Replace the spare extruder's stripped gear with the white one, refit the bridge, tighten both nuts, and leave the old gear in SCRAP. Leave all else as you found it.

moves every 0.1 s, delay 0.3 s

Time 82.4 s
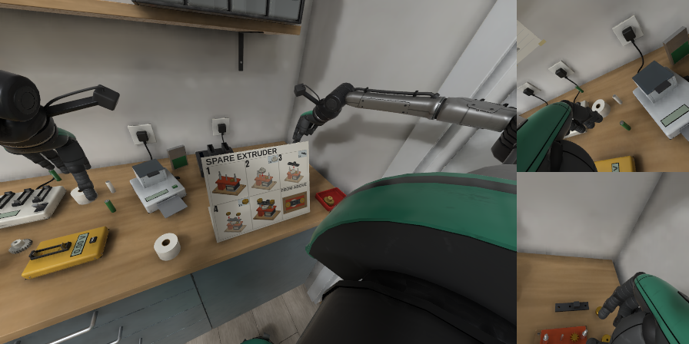C537 R543576397471596503512500599014t515526625i515568625m507543574r490540566l479539559e603521300 L417566319500600501568501426096t515512623i521394624m504394625r487393622l472396602e424577240 E456533

R503488515510500500500e496487499
R502485517512499500500e494483499
R499481518514497500500e492482499
R494477518516494499500e490479500
R487476516516491499500e487477502
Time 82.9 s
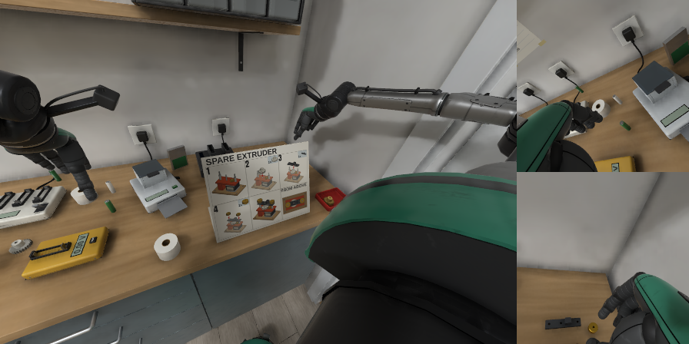C537 R544571403471594517511486598014t515526625i515568625m507543574r490540566l479539559e601516300 L417566319500600501568501426096t515512623i521394624m504394625r487393622l472396602e424577240 E456533

R478475513516487499500e484475504
R469478508515483499500e480475506
R459482501512479499500e476476508
R451489495509475498500
R447494491507472496500e470483515
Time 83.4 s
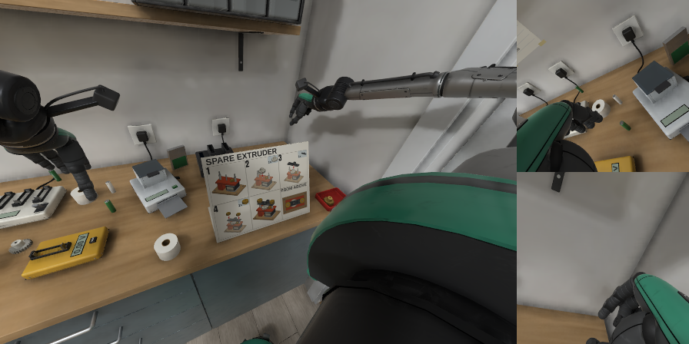C537 R537561412469588535496462592014t515526625i515568625m507543574r490540566l479539559e596507301 L417566319500600501568501426096t515512623i521394624m504394625r487393622l472396602e424577240 E456533

R446500489505470495500e469488519
R448507487503469493500e468494522
R451515484501468492500e467500524
R455522480498468491500e467504524
R460528475495469491500e468508524
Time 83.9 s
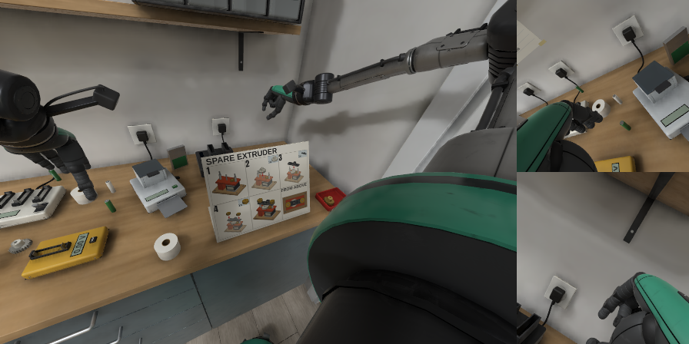C537 R512557408459587528453453575014t515526625i515568625m507543574r490540566l479539559e581496307 L417566319500600501568501426096t515512623i521394624m504394625r487393622l472396602e424577241 E456533

R466532471493471490500e470510522
R473536468491473490500e471513521
R481536468489475489500e473515519
R487535469488477489500e475517518
R493533471489480489500e478517516
